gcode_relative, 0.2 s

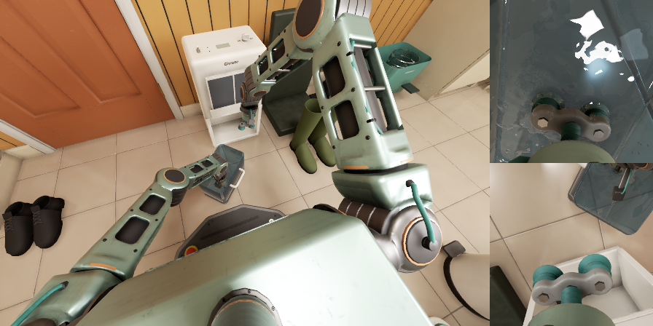R 589 -206 323, 4 8 -100, 3 100 8, 40. L 482 -23 5, 0 0 -100, -71 -70 0, 0. Camera 111 -23 907, 45 -17 -88, -34 -94 0

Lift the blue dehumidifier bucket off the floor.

T1 G91 G1 X-19.0 Y0.2 Z-17.9 A8.5 B-3.3 C-3.3 S40.0
T2 G91 G1 X0.2 Y-0.2 Z1.5 A0.0 B0.0 C0.0 S40.0
